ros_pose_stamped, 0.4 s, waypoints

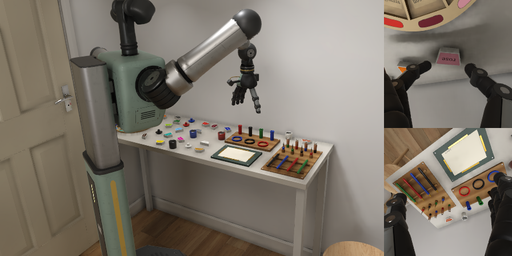R 518 -113 272, 0 0 -100, 0 100 0, 126, tips 0 -75 145, 23 74 147, 0 74 147, -23 74 147. L 381 718 46, 22 -1 -98, -11 99 -3, 51, tips 0 35 145, 23 -100 131, 0 -33 147, -23 -102 129. Base. Camera -399 -1347 797, 43 82 -38, 88 -48 -6
right_pose: {position: {x: 0.5183, y: -0.1132, z: 0.2716}, orientation: {x: 0.000, y: 1.000, z: 0.001, w: 0.002}}
right_gripper: {position: 0.1261}
right_thumb: {thumb_x: 0.0000, thumb_y: -0.0753, thumb_z: 0.1451}
right_index: {index_x: 0.0230, index_y: 0.0736, index_z: 0.1467}
right_middle: {middle_x: 0.0000, middle_y: 0.0736, middle_z: 0.1467}
right_ring: {ring_x: -0.0230, ring_y: 0.0736, ring_z: 0.1467}
left_pose: {position: {x: 0.3806, y: 0.7184, z: 0.0459}, orientation: {x: -0.059, y: 0.992, z: -0.010, w: 0.109}}
left_gripper: {position: 0.0509}
left_thumb: {thumb_x: 0.0000, thumb_y: 0.0353, thumb_z: 0.1448}
left_index: {index_x: 0.0230, index_y: -0.1001, index_z: 0.1315}
left_middle: {middle_x: 0.0000, middle_y: -0.0333, middle_z: 0.1465}
left_ring: {ring_x: -0.0230, ring_y: -0.1022, ring_z: 0.1295}
base: {forward: 0.0000, left: 0.0000, turn_left: 0.000}

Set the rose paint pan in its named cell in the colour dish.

right_pose: {position: {x: 0.5183, y: -0.1131, z: 0.2714}, orientation: {x: 0.000, y: 1.000, z: 0.001, w: 0.001}}
left_pose: {position: {x: 0.3808, y: 0.7193, z: 0.0220}, orientation: {x: -0.059, y: 0.992, z: -0.010, w: 0.109}}
left_gripper: {position: 0.0380}
left_thumb: {thumb_x: 0.0000, thumb_y: 0.0283, thumb_z: 0.1449}
left_index: {index_x: 0.0230, index_y: -0.1026, index_z: 0.1295}
left_middle: {middle_x: 0.0000, middle_y: -0.0260, middle_z: 0.1466}
left_ring: {ring_x: -0.0230, ring_y: -0.1018, ring_z: 0.1298}
base: {forward: -0.0001, left: 0.0000, turn_left: 0.000}
